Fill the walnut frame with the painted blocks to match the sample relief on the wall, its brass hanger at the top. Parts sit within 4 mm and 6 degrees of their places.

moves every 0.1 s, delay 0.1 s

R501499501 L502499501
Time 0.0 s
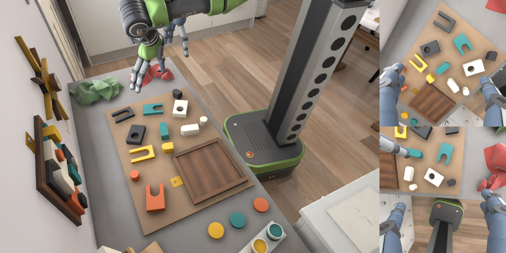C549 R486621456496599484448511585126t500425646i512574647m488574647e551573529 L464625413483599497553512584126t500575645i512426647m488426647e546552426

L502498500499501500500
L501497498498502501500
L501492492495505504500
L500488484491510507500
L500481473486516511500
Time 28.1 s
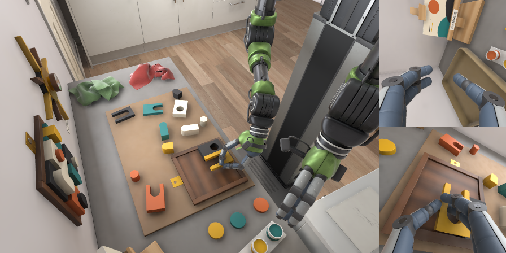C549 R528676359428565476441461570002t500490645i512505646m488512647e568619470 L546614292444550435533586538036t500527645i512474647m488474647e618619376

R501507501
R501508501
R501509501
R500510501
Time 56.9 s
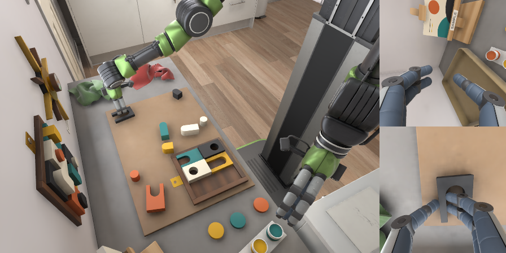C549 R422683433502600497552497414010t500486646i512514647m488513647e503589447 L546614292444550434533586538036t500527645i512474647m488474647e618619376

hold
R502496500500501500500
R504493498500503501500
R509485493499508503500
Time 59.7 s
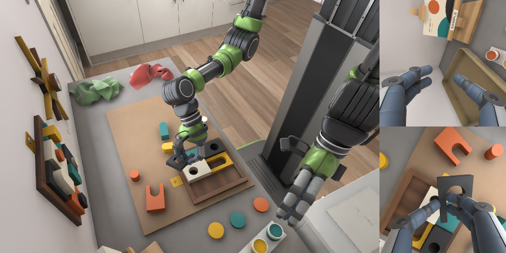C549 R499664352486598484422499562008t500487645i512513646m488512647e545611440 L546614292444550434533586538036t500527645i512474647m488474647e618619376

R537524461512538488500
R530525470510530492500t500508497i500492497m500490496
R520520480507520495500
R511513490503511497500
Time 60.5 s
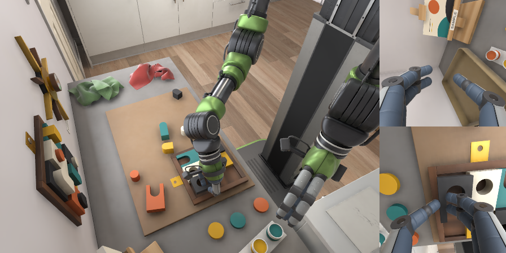C549 R513674337499600503459497591008t500487645i512513646m488512647e545605428 L546614292444550434533586538036t500527645i512474647m488474647e618619376

hold
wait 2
R499499502
hold
hold
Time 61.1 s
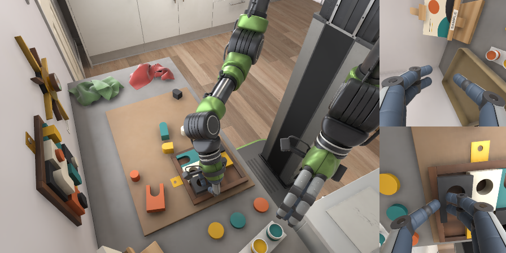C549 R513674337499600503459497591008t500487645i512513646m488512647e545605428 L546614292444550434533586538036t500527645i512474647m488474647e618619376

hold
R500500500504498501500
R500500499507497501500
R500500498506497501500
R500501499
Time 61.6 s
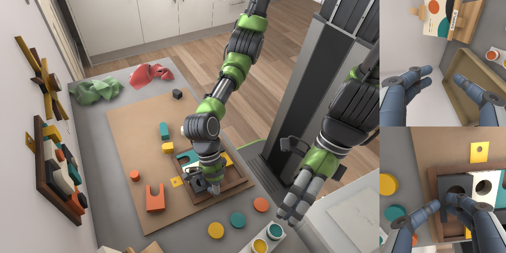C549 R513675337498600508457492590008t500487645i512513646m488512647e544603425 L546614292444550434533586538036t500527645i512474647m488474647e618619376

R501503500
R501505502
R501507503
R501507503
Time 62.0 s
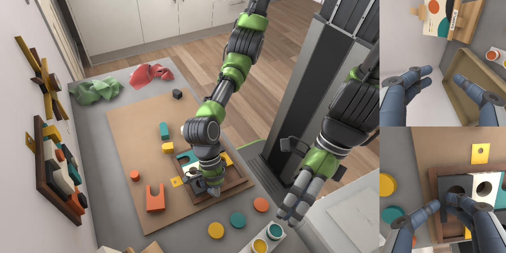C549 R513676337497600509456491589008t500487645i512513646m488512647e544603424 L546614292444550434533586538036t500527645i512474647m488474647e618619376

R501507503
R501507503
R501506503
R501505502
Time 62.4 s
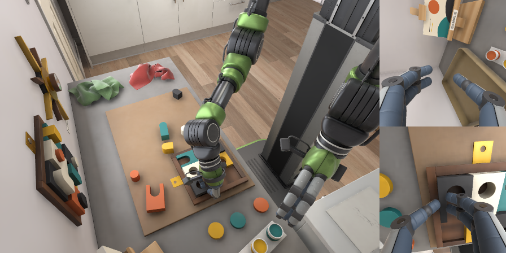C549 R513679337497600509456491589008t500487645i512513646m488512647e544603424 L546614292444550435533586538036t500527645i512474647m488474647e618619376

R501504502
R501503501
hold
R500500500
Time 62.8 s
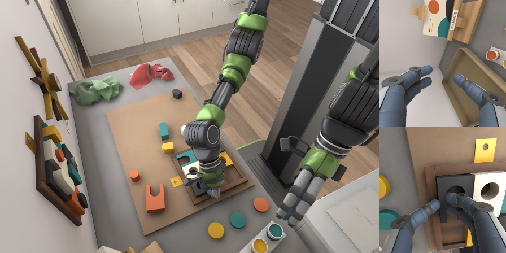C549 R513680338497600509456491589008t500487645i512513646m488512647e544602424 L546614292444550434533586538036t500527645i512474647m488474647e618619376

hold
hold
hold
Rt500504499i500496499m500495498
R500498501t500501500i500499500m500499500
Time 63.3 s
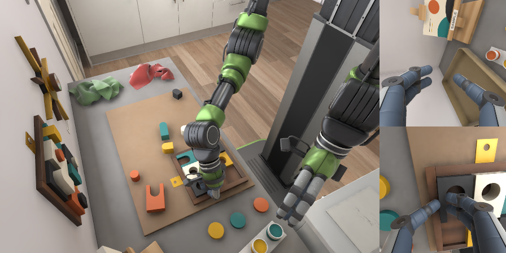C549 R513680337498600509456491589009t500487645i512513646m488512647e544602423 L546614292444550434533586538036t500527645i512474647m488474647e618619376

R500496501t500498500i500502500m500502500
R501491502t500497500i500503500m500503500
R501478502 L498499503501499501500
R500462504500499501500i500501500m500503500 L493499506503497502500
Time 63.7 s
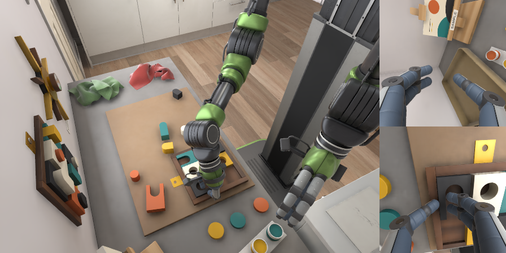C549 R513678337497600509456491589014t500484645i512516646m488515647e544603424 L546614292444551434533586539036t500527645i512474647m488474647e618619376

R497443512498497504500t500499500i500501500 L482499514509493506500
R493430524496494507500t500499500 L469498521516489511500
R488423541493491512500t500499500 L455498530523484516500
R483420556491487516500t500499500 L444498536528480518500
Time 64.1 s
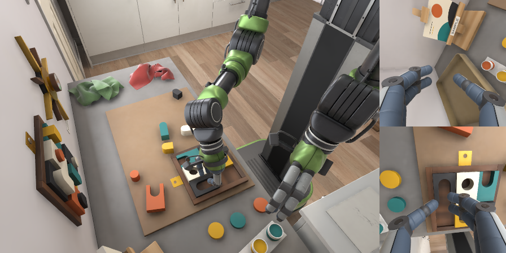C549 R511657343490599504452491587016t500483645i512516646m488517647e547608433 L537614297446554436518582554036t500527645i512474647m488474647e615619372

R479419568491485521500 L438498540532477519500
R477419574492483524500 L434498542535475519500
R476422578494483527500 L433502543538473518500
R476429579497483528500 L432507543539471517500
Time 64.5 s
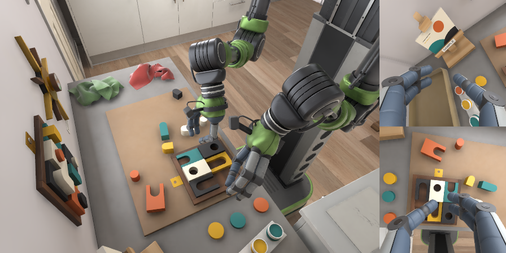C549 R504634362469595492441488580017t500483645i512516646m488517647e552614446 L518614308449564442488561578036t500527645i512474647m488474647e608619367

R476444579501484529500 L432520543539469514500
R475461578505486529500 L431535543539467510500
R475479578508487528500 L431552543538465506500
R475490577511488527500 L431563543537463503500
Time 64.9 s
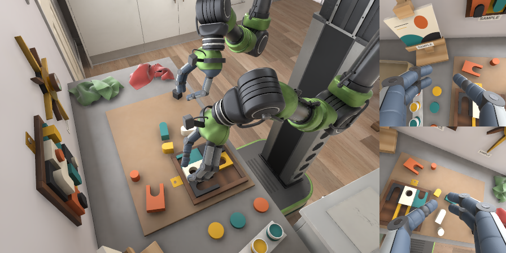C549 R494615391440578483435464567017t500483645i512516646m488517647e560619463 L493625324459582460447515583036t500527645i512474647m488474647e595617363

R475497577514490525500 L431571543535460499500
R474500576517491524500 L431574542533459495500
R475501574519493520500 L433573540530459492500
R476501570520494517500 L436570538526459489500
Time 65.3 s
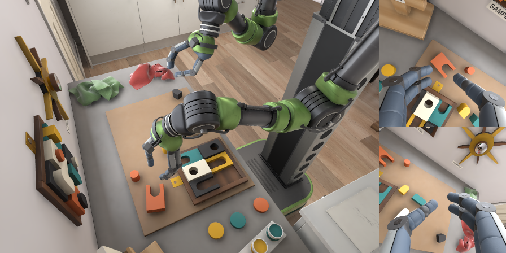C549 R485614416423562487441438551017t500483645i512516646m488517647e572619475 L471649339479596480415492552036t500527645i512474647m488474647e580612362

R478501566519495514500 L444561533521463488500
R479501562519495511500 L453551528515469489500
R479501561519496509500 L462542523511474490500
R478501565519496507500 L473530516507481492500
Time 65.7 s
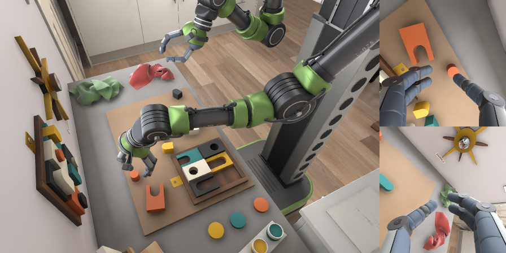C549 R477614437415553494448421533017t500483645i512516646m488517647e580618478 L454668349498600496401498515036t500527645i512474647m488474647e557600362

R476500569520495505500 L483519510504488495500
R475500572519495503500 L493509505502494498500
R476500570518494501500 L498503501
R479500561515495500500
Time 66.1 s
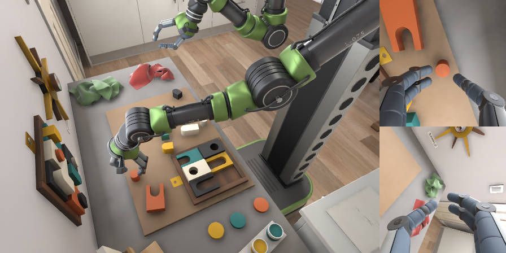C549 R468614460413550499451414512017t500483645i512516646m488517647e580619474 L449673352503600500400503504036t500527645i512474647m488474647e548592362

R484500548511495500500
R490500532507497500500
R495500518504499500500
hold
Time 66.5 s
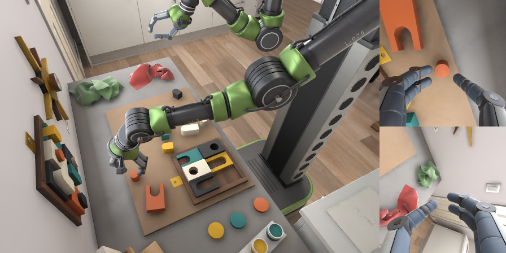C549 R464614473413550500450413502017t500483645i512516646m488517647e576619472 L449673352502600500400502504036t500527645i512474647m488474647e548592362

L502499500
hold
hold
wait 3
R502499498 L502499499
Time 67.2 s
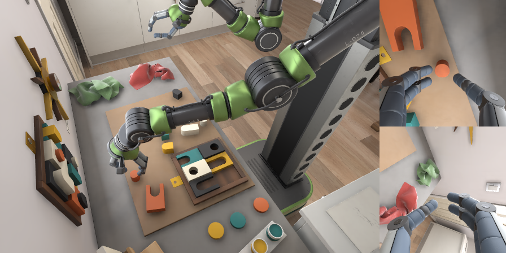C549 R464615473413550501450413501017t500483645i512516646m488517647e575619472 L449673352502600500400502504036t500527645i512474647m488474647e548592362

hold
hold
hold
hold
hold
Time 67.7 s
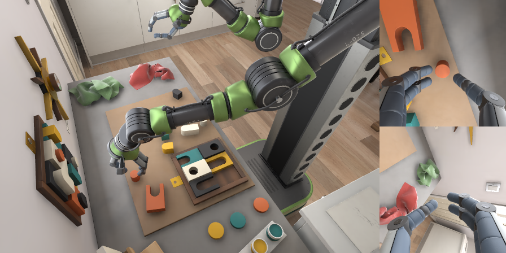C549 R464614473413550501450413501017t500483645i512516646m488517647e576619472 L449673352502600500400502504036t500527645i512474647m488474647e548592362

L501501500
L501505500
L500508500
L500511500
L501512500
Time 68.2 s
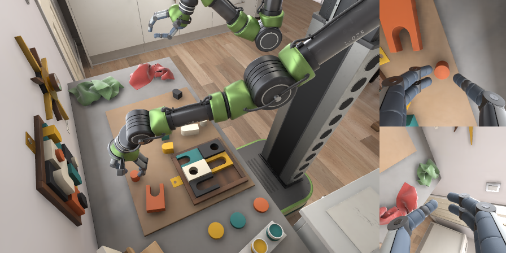C549 R464614473413550501450413501017t500483645i512516646m488517647e576619472 L449675352503600500400503504036t500527645i512474647m488474647e546590362

L501509500
L501505500
hold
L502500500500499500500
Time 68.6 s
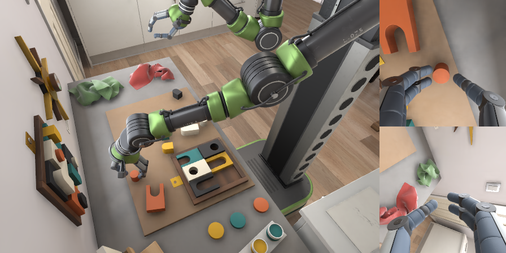C549 R464614473413550501450413501017t500483645i512516646m488517647e576619472 L449678352503600500400503504036t500527645i512474647m488474647e544588362

hold
hold
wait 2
L502499500t500496500i500505500m500505500
L502500500
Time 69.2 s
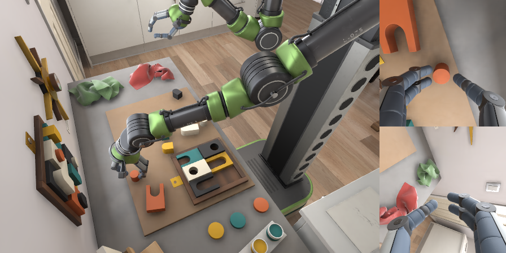C549 R464614473413550501450413501017t500483645i512516646m488517647e576619472 L449678352503600500400503503035t500527645i512474647m488474647e544588362

Lt500496500i500505500m500505500
L501499500t500496500i500505500m500505500
L501495500t500496500i500504500m500504500
L501489500t500498499i500502499m500502499
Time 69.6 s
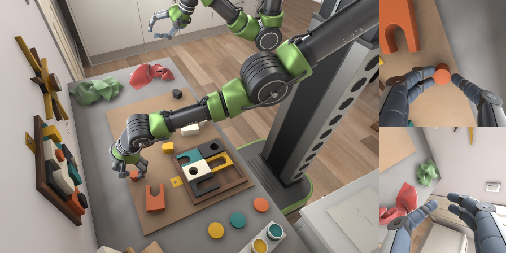C549 R464614473413550501450413501017t500483645i512516646m488517647e576619472 L449678352503600500400503503025t500522645i512480647m488480647e544588362

L502478500t500494498i500504498m500504498
L505468500t500490496i500507497m500507497
L512465501500501500500
L523469501i500507498m500507498
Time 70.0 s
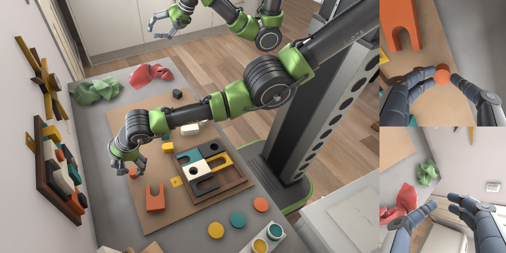C549 R464615473413550501450413501017t500483645i512516646m488517647e576619472 L449671352502600500400502503022t500520644i512481646m488481646e550594363

L540480502
L555489503500502500500i500508498
L568496504
L575499504500503500500
